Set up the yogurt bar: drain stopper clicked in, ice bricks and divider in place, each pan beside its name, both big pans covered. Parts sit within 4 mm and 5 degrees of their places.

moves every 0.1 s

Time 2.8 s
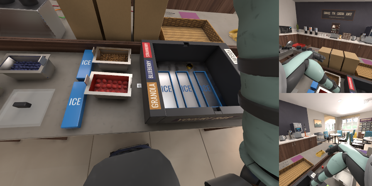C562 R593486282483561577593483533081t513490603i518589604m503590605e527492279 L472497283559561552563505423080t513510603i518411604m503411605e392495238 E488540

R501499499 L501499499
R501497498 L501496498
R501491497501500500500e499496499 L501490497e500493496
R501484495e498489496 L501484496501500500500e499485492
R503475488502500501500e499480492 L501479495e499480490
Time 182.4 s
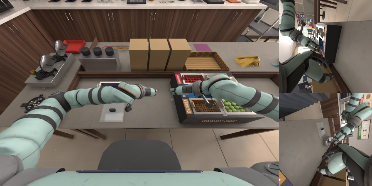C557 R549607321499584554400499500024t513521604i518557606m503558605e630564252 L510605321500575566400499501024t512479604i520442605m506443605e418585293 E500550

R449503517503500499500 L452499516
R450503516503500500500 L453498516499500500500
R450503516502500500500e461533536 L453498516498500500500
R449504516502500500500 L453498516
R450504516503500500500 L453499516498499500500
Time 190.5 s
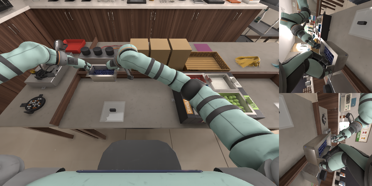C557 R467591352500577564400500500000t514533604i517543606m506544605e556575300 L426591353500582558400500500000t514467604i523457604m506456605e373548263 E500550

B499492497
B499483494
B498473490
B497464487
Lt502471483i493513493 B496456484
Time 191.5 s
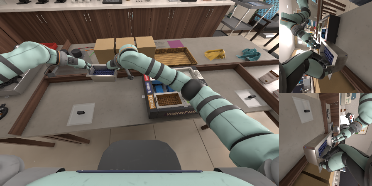C557 R467592352500577564400500500000t513533604i517543606m502544605e552576301 L426592353500582558400500500000t514467604i522456604m506456605e370548262 E500550

Rm501491495 B493433475
B494434476
B494436477
B494440478
B494445479
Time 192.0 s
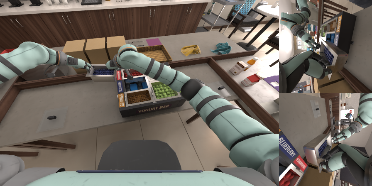C557 R466592352500577564400500500000t513533604i517543606m502544605e551575300 L426591353500582558400500500000t514467604i522456604m506456605e369548262 E500550

B495451482
B496458485
B497466487
B498475491
B499485494
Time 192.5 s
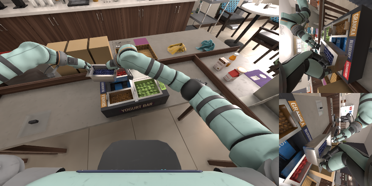C557 R466591352500577564400500500000t513533604i517543606m502544605e554575300 L425591353499582558400499500000t514467604i522456604m506456605e372548263 E500550

B500494498
hold
hold
hold
hold
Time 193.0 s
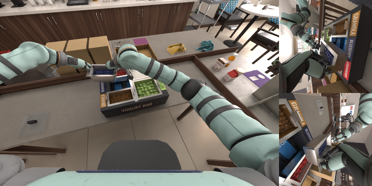C557 R467592352500577564400500500000t513533604i517543606m502544605e556575300 L426592353500582558400500500000t514467604i522456604m506456605e374548263 E500550

hold
hold
hold
hold
hold
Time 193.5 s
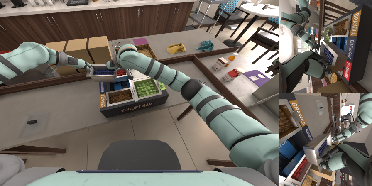C557 R467592352500577564400500500000t513533604i517543606m502544605e556575300 L426592353500582558400500500000t514467604i522456604m506456605e373548263 E500550

R507489499500498500500t502529483 L507489496500498500500
R514481500500495500500 L514481493501495500500
R524480500501493500500 L525481490501492501500
R532486500501491500500 L533485487500491501500
R531502501500490501500 L532500487500490500500
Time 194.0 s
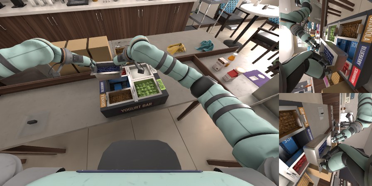C557 R476585353494576565401500490000t513533604i517543606m502544605e565573301 L435585349493581558401499489000t514467604i522457604m506456605e374543264 E500550

R525518503500490501500 L526517488501490500500
R517528503501492500500 L519528490501492500500
R511530502501493499500 L513530492500494499500
R507522501500495500500 L508522494500495499500
R505512500500498500500 L506512496501497500500
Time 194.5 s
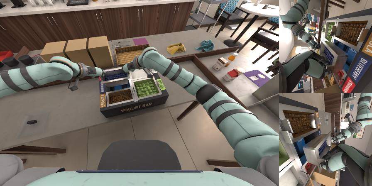C557 R484599354483576563403500475000t513533604i517543606m502544605e573580296 L444599345485581557403501474000t514467604i522457604m506456605e375550266 E500550

R504505499 L504504497
hold
L501498498
hold
hold
R501499498 L501499499
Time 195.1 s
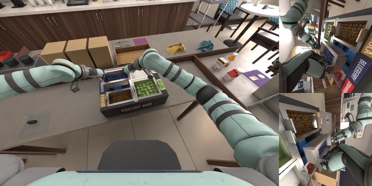C557 R484600355483576563403500475000t513533604i517543606m502544605e573581296 L445600344485580558403501474000t514467604i522457604m506456605e375551267 E500550

R501500498 L501500499499500501500
R501502498 L501502498
R501506498 L501506498
R501515498 L500515498
R501523498500500500500 L500523498
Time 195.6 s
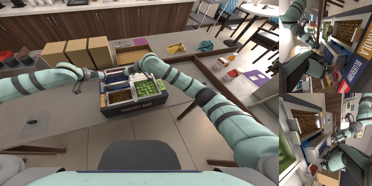C557 R484606354483576563403500475000t513533604i517543606m502544605e573583295 L445606344485581557403500474000t514467604i522456604m506456605e375554267 E500550

R502527498 L501527498
R502526499 L501526498
R502521499 L501520498
R501514498 L500514499
R501508498 L500508498
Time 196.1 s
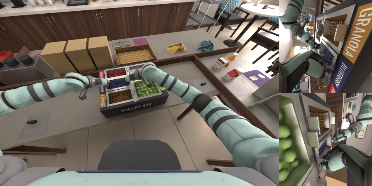C557 R484619354483576563403500475000t513533604i517543606m502544605e572590291 L445619344485581557403500474000t514467604i522456604m506456605e377562267 E500550

R501503499 L500503498
R502500499 L501500499
L501499499
Li494514493m498514492
hold
R501499499t501523489i499482492m502493497 Lt502477489i495512494m498511494
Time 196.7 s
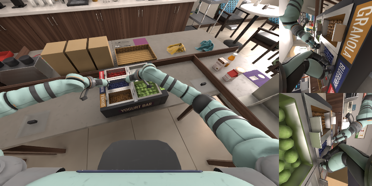C557 R484620354483576563403500475000t512533604i517543606m502544605e572590291 L445620345485581557403500474000t513467604i523457604m505456605e377563267 E500550

Rt500508497i500494498m501498499 Lt500492497i497504498m500504498
Rt500499500i500501500m499500500 Lt500501500i499499500m500499500
Rt500499500m499501500 Li499498500m499498500
Rt500499500i500501500m499502500 Lt500501500i500498500m500498500
Rt500498499i500502499m500502499 Lt500502500i500498500m500498500
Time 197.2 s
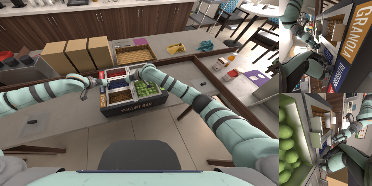C557 R484620354484576563403500475003t512530604i517546606m502546606e572590291 L444620345484581557403500474003t513469604i522454605m506454605e377563267 E500550

Rt500495500i500507499m500507499 Lt500505500i500495500m500493500
Rt500494501i500509499 Li499494500m499493500
R501498499t500497501i500506500m501505501 Lm499495500
Li498497501m499499500
Lt499500501
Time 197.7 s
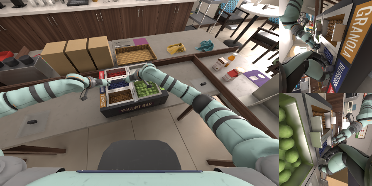C557 R484620355484576563403500475015t512526605i517553605m503553606e572590291 L444620344484581557403500474014t513474604i521447605m505447605e377563267 E500550

R501494499i500499500m501500500 L501494499
R501487499 L501487499
R501475499 L501476499
R501467498e500488508 L501467499
R501470498 L501470498
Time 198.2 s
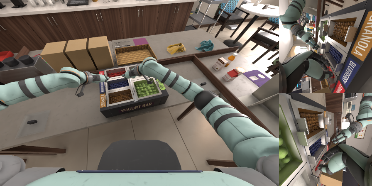C557 R484609354484576563403500475015t512526605i517552605m504553606e573587293 L444609344484581557403500474014t513474605i520447605m505447605e376557267 E500550

R501478499 L501478499
R500488499 L501488499
L501495499
R501498499
hold
hold
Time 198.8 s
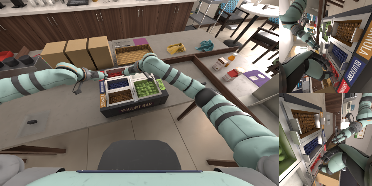C557 R484605354484576563403500475015t512526605i517552605m504553606e573584295 L444605344484581557403500474014t513474605i520447605m505447605e375554267 E500550

hold
hold
L502499499
hold
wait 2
R508499500500502500500t500495500i500506500m500505500 L499493497
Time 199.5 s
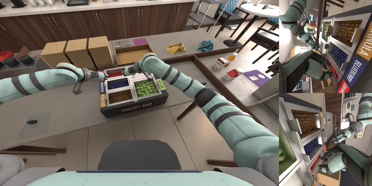C557 R484605354484576563403500475015t512526605i517552605m504553606e573584295 L445605344484581557403500474014t513474605i520447605m505447605e375554267 E500550

R517500501500504500500t500492500i500508500m500508500 L498486494500501500500
R529502501500508501500 L496475490
R541504502499512501500 L493466487499502500500
R548504503499514500500 L492459485499503500500
R550505504500515500500 L491456485
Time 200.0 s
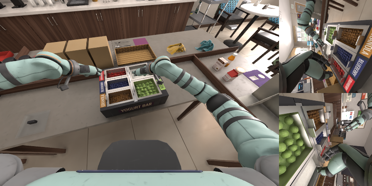C557 R502607356494576564400499492030t512518605i517560605m504561606e585586290 L441591339486581557403499477014t513474605i520447605m505447605e372542261 E500550

R550505504500516500500e527509481 L491458485500502499500
R550506504499515500500 L492463486499503499500
R550506504499515500500 L494472490
R550505505500515500500 L496482494
R551505505500515500500 L499491497
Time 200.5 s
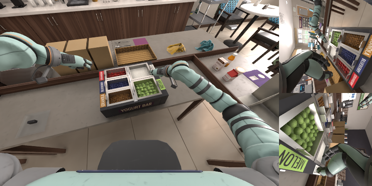C557 R533611359514577562403499523030t512518605i517560605m504561606e600589279 L437574334489582556402500480014t513474605i520447605m505448605e370531252 E500550

R551506504500516500500
R550506504500516500500
R550505505499515500500e514502484
R550505505499515500500
R550505505500515499500
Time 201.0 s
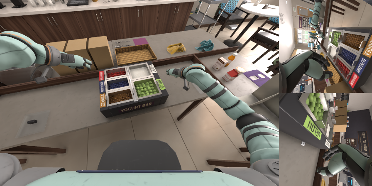C557 R561615361531578555414499551030t512518605i517560605m504561606e609590269 L437574334489582556402500480014t513474605i520447605m505447605e370531252 E500550

R550504505500515499500 L500498499
R550505504500516500500
R550506504500516500500
R550506505500515500500
R549507505500515500500
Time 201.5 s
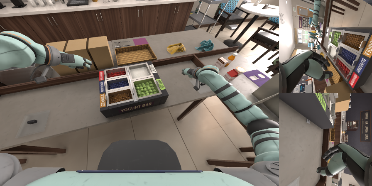C557 R589619364545578543432499573030t512518605i517560605m504561606e615588263 L437573334489582556402500480014t513474605i520447605m505447605e370531252 E500550

R548508505499515500500
R548511505499515500500
R548514505500515499500
R547517504500515499500
R545519504500515500500
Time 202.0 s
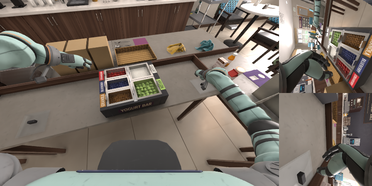C557 R616628366555579528455500589030t512518605i517560605m504561606e615588262 L437573334489582556402500480014t513474605i520447605m505447605e370531252 E500550

R542520504500515500500
R538519504500513500500
R528514503500509499500
R517508502500506499500
R507502501
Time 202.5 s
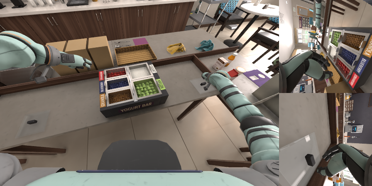C557 R633636368559579517472500596030t512518605i517560605m504561606e612590266 L437573334489582556402500480014t513474605i520447605m505447605e370531252 E500550

R501499500
R500498499500500500500
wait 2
R499499499
hold
L499499499
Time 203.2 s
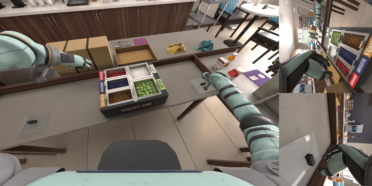C557 R633636368559579517473500596030t512518605i517560605m504561606e611590266 L437573334489582556402500480014t513474605i520447605m505447605e370531252 E500550

L498499499
hold
hold
hold
R500500499
R500503498
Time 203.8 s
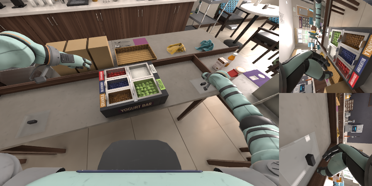C557 R633637368559579517473500596030t512518605i517560605m504561606e611590266 L436574334489582556402500480014t513474605i520447605m505448605e370531252 E500550

R500507498
R500510498
R499515498501501500500
R499519499
R500515499
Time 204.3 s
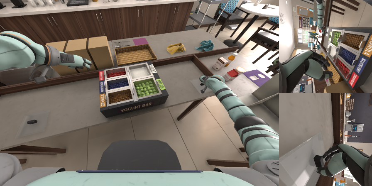C557 R632644368559579517473499596030t512518605i517560605m504561606e608592267 L436574334489582556402500480014t513474605i520447605m505447605e370531252 E500550

R500508499
R500503499
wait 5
R499498499
hold
hold
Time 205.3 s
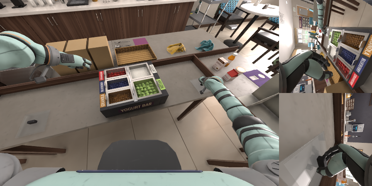C557 R632647368559579517473499596030t512518605i517560605m504561606e607593268 L436574334489582556402500480014t513474605i520447605m505447605e370531252 E500550

hold
Rt501507500i500495500m500494500
hold
Ri500495500m500494500
Rt500505500i500495500m500494500
Rt500504500i500495500m500494500
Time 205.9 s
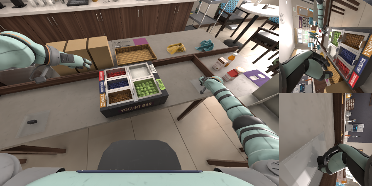C557 R632647368559579517473500596015t513526605i517553605m504553606e607593268 L436574334489582556402500480014t513474605i520447605m505447605e370531252 E500550

Rt500504500i500495500m500494500
Rt500500499i500495500m500500499
Rt500505498i500498499m500498498
Rt501510497i500497498m500497498
Rt501511497i500496498m500496499
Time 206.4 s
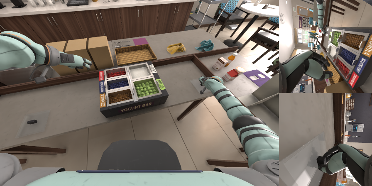C557 R632647368559579517473500596012t513526604i517551605m503551605e607593268 L436574334489582556402500480014t513474605i520447605m505447605e370531252 E500550

R500496499
R500491499t500509498
R499482498
R500471498t500508498
R500461499
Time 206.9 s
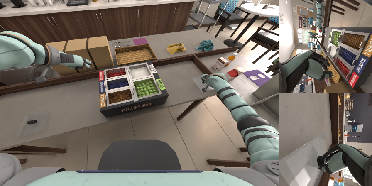C557 R632638367559579517473500596012t513527605i518551605m503551606e610591266 L436574334489582556402500480014t513474605i520447605m505447605e370531251 E500550

R499455500
R499453499
R500452499
R500454499
R500457499
